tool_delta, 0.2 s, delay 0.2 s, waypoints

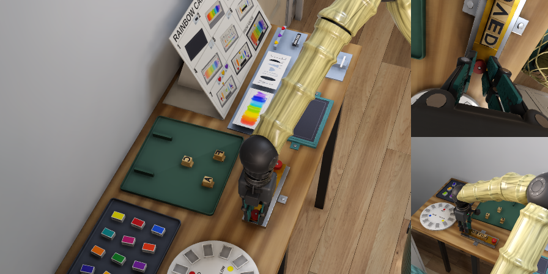R 83 1429 940, 0 100 1, 94 0 -34, 21. Camera 1472, -2 77 64, 100 3 0

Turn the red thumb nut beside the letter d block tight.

R500499499501500396505
